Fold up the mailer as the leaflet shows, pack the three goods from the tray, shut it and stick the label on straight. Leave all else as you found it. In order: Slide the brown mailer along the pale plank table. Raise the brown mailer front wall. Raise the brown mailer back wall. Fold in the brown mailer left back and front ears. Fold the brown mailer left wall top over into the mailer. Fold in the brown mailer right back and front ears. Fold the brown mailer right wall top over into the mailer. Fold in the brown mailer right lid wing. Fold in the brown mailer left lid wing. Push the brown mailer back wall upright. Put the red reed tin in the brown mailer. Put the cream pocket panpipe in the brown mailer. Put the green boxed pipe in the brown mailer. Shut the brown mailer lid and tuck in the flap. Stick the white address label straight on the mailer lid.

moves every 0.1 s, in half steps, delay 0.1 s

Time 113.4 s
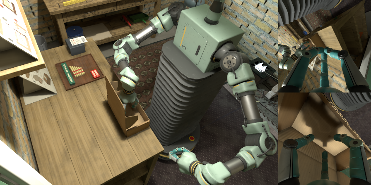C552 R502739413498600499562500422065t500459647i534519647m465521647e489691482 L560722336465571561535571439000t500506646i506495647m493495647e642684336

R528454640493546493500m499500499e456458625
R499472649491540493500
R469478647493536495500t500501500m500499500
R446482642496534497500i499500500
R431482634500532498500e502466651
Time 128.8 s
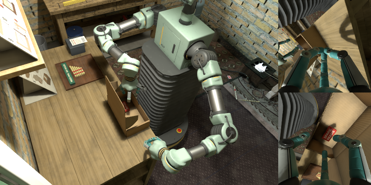C552 R505729427500600499413500451066t500447647i530517647m469518649e463672482 L532738355466571562534571438000t500506646i506494647m493494647e614699354

R430498673m501499499e433492666
R384500646502500500500m501499498e443498681
R356504616502498500500m501500499e462512676
R343504595502496500500e479514664
R338502588e493514648
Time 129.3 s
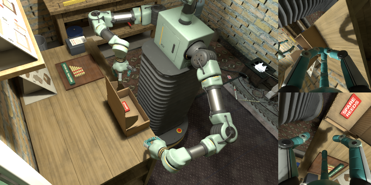C552 R486728457500600499413500450064t500448646i529517646m471517647e451672515 L532738356466571562534571438000t500506646i506494647m493494647e614699354

R340506585502496500500e503514629
R337508582e509514612
R337512578500496502500e512514589
R336520574e512520565 Li496503498
R338530570500496502500e511528541
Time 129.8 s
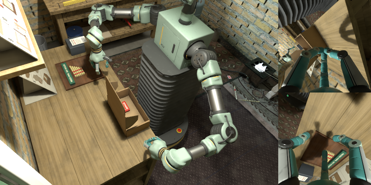C552 R451729474501600500414501448064t500448646i529517646m471517647e451676543 L532738355466571562534571438000t500506646i506494647m493494647e614699354

R337542568
R335552564500496502500
R352552556
R381544544
R423532528
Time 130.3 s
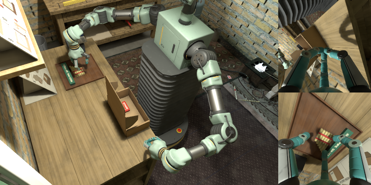C552 R416738487501600500416501446064t500448646i529517646m471517647e453683547 L532738355466571562534571438000t500506646i507494647m493494647e614699354

R459518513
R486508504
R498502500500498502500
hold
hold
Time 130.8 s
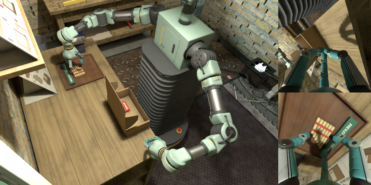C552 R408741489500600500416500446064t500448646i529517646m471517647e453685544 L532738355466571562534571438000t500506646i507494647m493494647e614699354

Rt500492500i506504501m494503500
hold
Ri506504500m494503500
Rt500496501i506503500m494503500
Rt500496501
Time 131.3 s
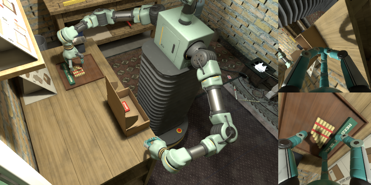C552 R408741489500600500416500446078t500440646i535520647m465520647e453685544 L532738355466571562534571438000t500506646i507494647m493494647e614699354

Rt500496501
Rt500495500
Rt500495500
Rt500495500 Li495504497
Rt500496500
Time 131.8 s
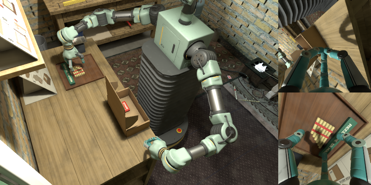C552 R409741489500600500416500446088t500432647i539522647m461522647e453685544 L532738355466571562534571438000t500506646i507494647m493494647e614699354

Rt500496500
Rt500496500
Rt500496500
Rt500495500
R502516502500504500500t500495499
R502542500500508500500t500495499
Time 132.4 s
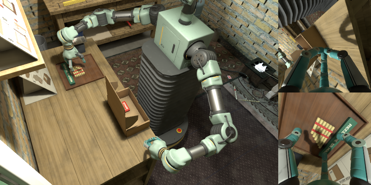C552 R409741489500600500416500446094t500425647i539522647m461522647e453685544 L532738355466571562534571438000t500506646i507494647m493494647e614699354

R502562500500510500500t500497499
R500564500
R500554500
R500538500
R504524503
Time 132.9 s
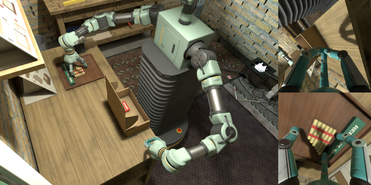C552 R408751488500600500414500450097t500420646i539522647m461522647e454690543 L532738355466571562534571438000t500506646i507494647m493494647e614699354

R509512507
R516508512
R522508515
R524506515m499498500
Rm499497500
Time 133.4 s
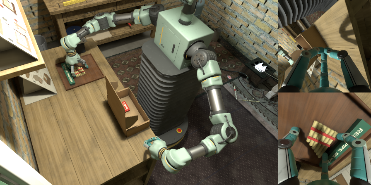C552 R410754489499600500414500450098t500420646i539522647m461524647e454692545 L532738355466571562534571438000t500506646i507494647m493494647e614699354

R505506505m499495500
R494502499m500494500
R489500495m501495500
Rm501501500
Rm501503500
